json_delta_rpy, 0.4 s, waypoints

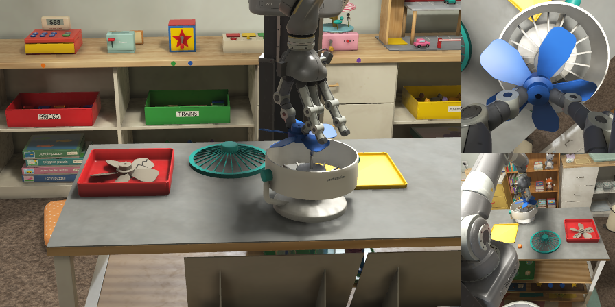R 785 177 215, 0 0 -100, 59 81 0, 27, tips 0 -26 176, 30 114 166, 0 24 179, -30 105 172. Base. Camera 2265 425 747, -89 -25 -38, -27 96 -1

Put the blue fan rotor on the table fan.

{"arm": {"position": {"x": -3.1, "y": 31.9, "z": 0.9}, "rotation": {"roll": -0.1, "pitch": 0.0, "yaw": -9.7}, "grip": 0.08, "thumb": {"thumb_x": 0.0, "thumb_y": 13.9, "thumb_z": -4.6}, "index": {"index_x": 0.0, "index_y": 1.6, "index_z": -1.0}, "middle": {"middle_x": 0.0, "middle_y": -22.9, "middle_z": -9.0}, "ring": {"ring_x": 0.0, "ring_y": 2.7, "ring_z": -1.9}}}
